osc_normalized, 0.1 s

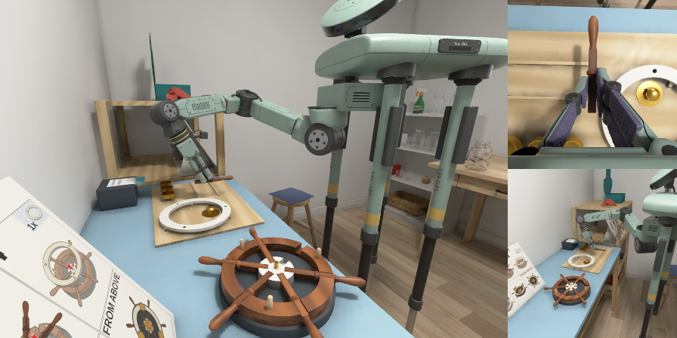R 647 -28 895, -44 -14 -89, -30 95 0, 11. Base. Camera 576 770 1144, -12 -95 -28, -99 13 0

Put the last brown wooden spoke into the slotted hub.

[-0.077, 0.150, 0.035, 0.006, 0.002, 0.039, 0.90, 0.000, 0.000, 0.000]
